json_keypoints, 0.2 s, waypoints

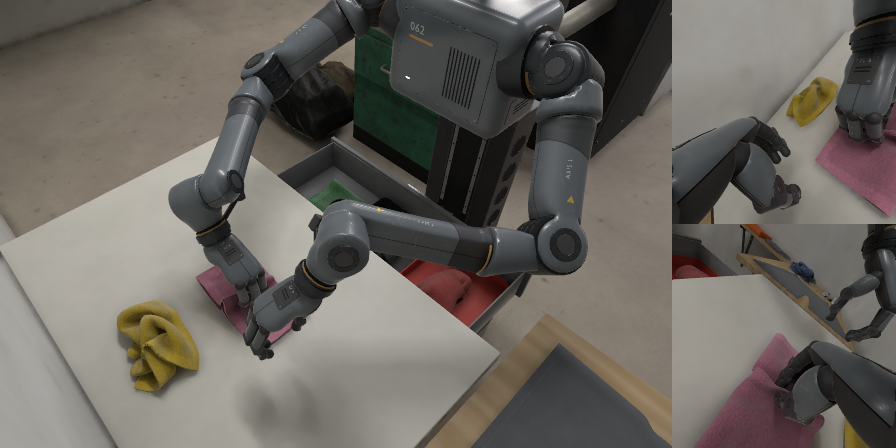R 618 -30 145, 0 2 -100, 1 100 2, 3, tips 18 41 121, 25 60 125, 6 62 125, -13 56 121. L 660 126 235, 1 -1 -100, -94 34 -1, 40, tips 17 -18 123, 26 -75 124, 6 -75 124, -15 -76 121. Base. Camera 872 490 953, -46 -49 -74, -73 69 0
{"right": {"points": [617.8, -31.8, 264.9, 618.2, -41.1, 144.7, 618.3, -18.1, 145.1], "thumb": [17.7, 41.2, 120.9], "index": [24.6, 59.7, 124.6], "middle": [5.6, 61.8, 125.0], "ring": [-13.3, 55.6, 121.4]}, "left": {"points": [659.6, 126.6, 355.2, 632.1, 136.0, 235.0, 688.5, 115.6, 235.4], "thumb": [16.9, -18.3, 123.2], "index": [26.1, -74.7, 124.3], "middle": [5.6, -75.0, 124.4], "ring": [-15.2, -75.8, 121.2]}, "base": [0.0, 0.0, 0.000]}

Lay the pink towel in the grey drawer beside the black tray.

{"right": {"points": [618.2, -32.3, 263.8, 618.3, -40.5, 143.7, 618.4, -20.5, 144.0], "thumb": [20.6, 65.1, 109.9], "index": [22.7, 41.1, 117.3], "middle": [5.6, 51.4, 120.8], "ring": [-13.3, 53.5, 120.4]}, "left": {"points": [660.2, 126.5, 354.8, 632.5, 135.9, 234.6, 689.2, 115.4, 235.0], "thumb": [17.0, -17.9, 123.3], "index": [26.2, -74.7, 124.3], "middle": [5.6, -74.5, 124.4], "ring": [-15.2, -75.6, 121.2]}}
